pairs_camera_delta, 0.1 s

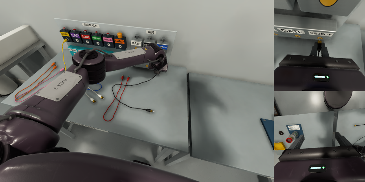R 441 35 228, 0 62 79, -97 -19 15, 110. L 143 -148 781, 16 -1 99, 97 19 -15, 12. Base. Head 14 52. Camera 583, 0 -62 -79

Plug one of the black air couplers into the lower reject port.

R: position x=+0 y=+0 z=+0 rotation rx=+0.0 ry=+0.0 rz=+0.0 | L: position x=+1 y=-5 z=+4 rotation rx=+0.3 ry=+0.0 rz=-0.2 grip=-12 | base forward=+0 left=+0 turn_left=+0.0 | head pan=-0.1 tilt=+0.0
